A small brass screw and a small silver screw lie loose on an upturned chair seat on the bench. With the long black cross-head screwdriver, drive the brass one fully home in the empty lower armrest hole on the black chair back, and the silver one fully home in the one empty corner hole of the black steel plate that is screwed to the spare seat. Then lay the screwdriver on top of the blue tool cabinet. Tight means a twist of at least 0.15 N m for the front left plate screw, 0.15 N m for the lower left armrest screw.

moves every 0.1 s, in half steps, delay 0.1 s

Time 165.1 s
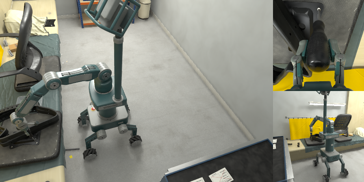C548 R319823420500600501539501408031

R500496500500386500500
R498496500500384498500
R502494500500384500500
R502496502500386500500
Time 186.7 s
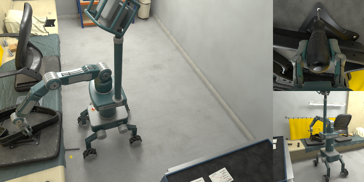C548 R319824420499600500445500416031

R500496502500386500500
R500496502500386500500
R500494502500384500500
R500494498502384500500
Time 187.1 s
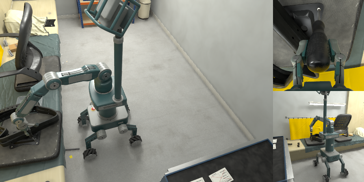C548 R319824420499600500527500404031

R500496498502384500500
R498498500500386498500
R496496501500386498500
R500496500500386500500
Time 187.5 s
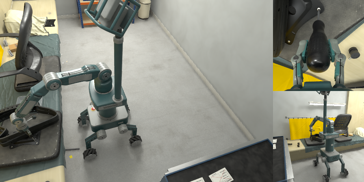C548 R318824419500600501595500467031

R504496499500384500500
R504496501500386500500
R502496502500386500500
R502496500500386500500
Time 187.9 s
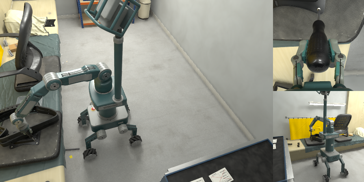C548 R319824419499600501592500540031

R500496500500384498500
R500496502500384498500
R504496501500386500500
R504496503498394500500
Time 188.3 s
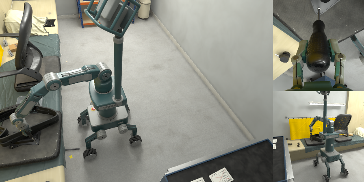C548 R319824419500600501529499596031

R502496502500434500500
R500494502500476500500
hold
hold
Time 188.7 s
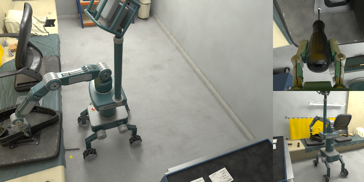C548 R319824419500600501488499599031

R500504502
R500512502500508500500
R500510502500548500500
R498502500500590500500
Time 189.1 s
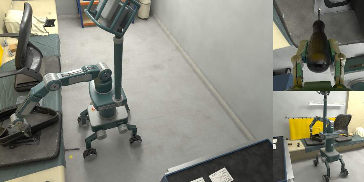C548 R319825419500600501495499600031

R501502504498612500500
R503502504498616502500
R502502502500616502500
R498502502500618500500
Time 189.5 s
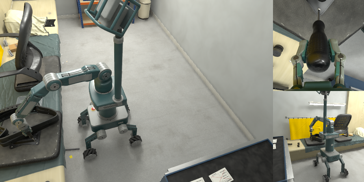C548 R319825419499600501569500573031

R499502504498616500500
R503502504498616502500
R502502502500616502500
R502502502500616502500
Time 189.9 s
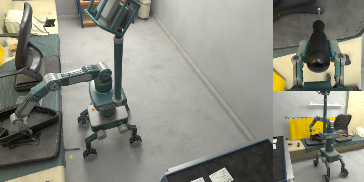C548 R318825419500600501599500485031

R503502506498616502500
R505502505498616502500
R501502504500616500500
R503502504500618500500
